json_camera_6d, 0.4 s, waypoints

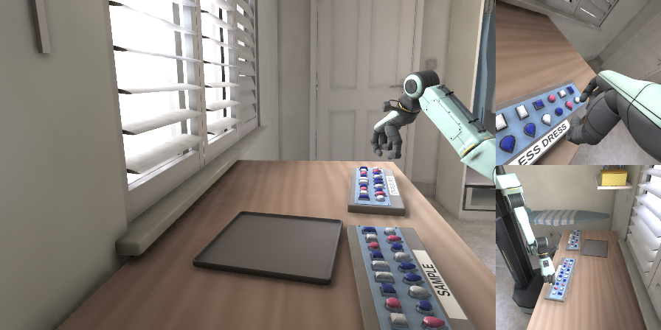R 440 -21 1165, 3 98 21, -21 -20 96, 23, tips 23 27 129, 23 86 130, 8 52 89, -13 49 80. Base. Camera 333, -3 -97 -22
{"arm": {"position": [0.440, -0.021, 1.165], "rotation": [-0.978, 0.076, -0.195, -0.206, -0.201, 0.958], "gripper": 0.023, "thumb": [0.023, 0.027, 0.129], "index": [0.023, 0.086, 0.130], "middle": [0.008, 0.052, 0.089], "ring": [-0.013, 0.049, 0.080]}, "base": [0.000, 0.000, 0.000]}

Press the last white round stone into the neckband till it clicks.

{"arm": {"position": [0.434, -0.008, 1.241], "rotation": [-0.978, 0.071, -0.194, -0.205, -0.215, 0.955], "gripper": 0.023, "thumb": [0.023, 0.027, 0.129], "index": [0.023, 0.086, 0.130], "middle": [0.008, 0.052, 0.089], "ring": [-0.013, 0.048, 0.079]}, "base": [0.000, 0.000, 0.000]}
